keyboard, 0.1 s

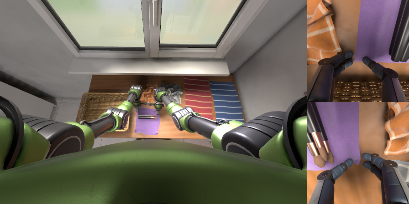R 42 1011 316, 0 100 0, 7 0 100, 22, tips 0 -20 145, 12 19 147, -12 19 147. L -136 1011 337, 0 100 0, -11 0 -99, 21, tips 0 19 145, 12 -19 147, -12 -19 147. Base. Head 0 69. Camera 1027, 0 93 36, 100 0 0

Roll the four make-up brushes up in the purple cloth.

R> s2 x9 L> s2 x9
